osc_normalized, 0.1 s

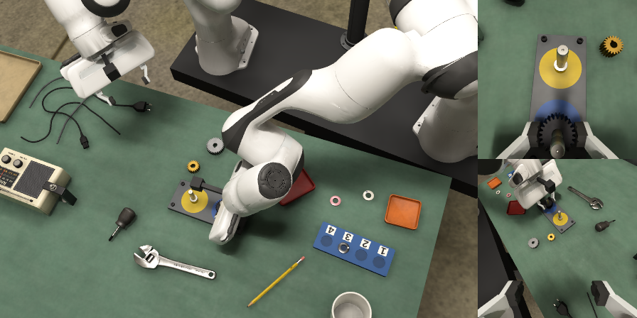R 442 -338 234, 27 59 -77, 84 -53 -11, 80. L 545 -57 44, 8 -50 -86, -99 -16 0, 39. Camera 856 296 1158, -35 -30 -89, -47 88 -11

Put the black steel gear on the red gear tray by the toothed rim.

[0.000, 0.000, 0.000, 0.000, 0.000, 0.000, -1.00, 0.000, 0.000, 0.032, 0.000, 0.000, 0.000, 0.28]
